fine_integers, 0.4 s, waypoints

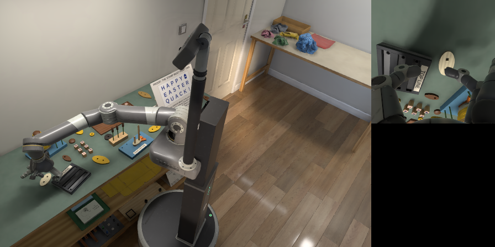R 634 418 887, 3 -6 -100, 96 26 2, 49, tips 0 -37 159, 30 125 157, 0 35 161, -30 124 157. Base. Camera -350 1008 2202, 26 -70 -67, -90 -42 8
63396,41757,88668,18680,24446,-468,4853,0,-3721,15873,3034,12456,15710,0,3461,16087,-3034,12432,15724,0,0,0

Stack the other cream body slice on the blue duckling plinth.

66112,45609,87821,20282,23683,296,4831,0,-3669,15873,3034,12499,15670,0,3451,16096,-3034,12393,15743,-2,0,5
